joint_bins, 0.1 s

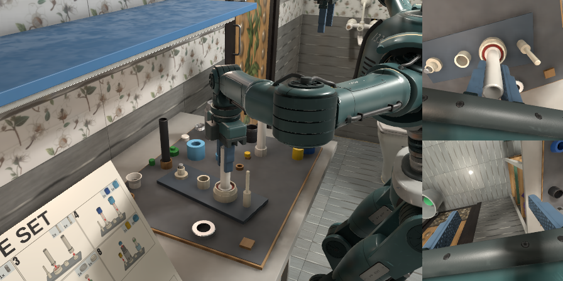R joints 138 70 -100 120 -57 111 -125, 309 -298 1191, 0 0 -100, 0 100 0, 110. L joints 104 69 -109 118 -89 82 -81, 391 307 965, 1 1 -100, -78 63 0, 23. Torso joints 412. Base. Camera 67 1016 1427, 40 -79 -46, -89 -45 -1

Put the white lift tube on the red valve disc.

128 128 128 128 128 128 128 255 128 128 128 128 128 128 128 89 128 128 128 128
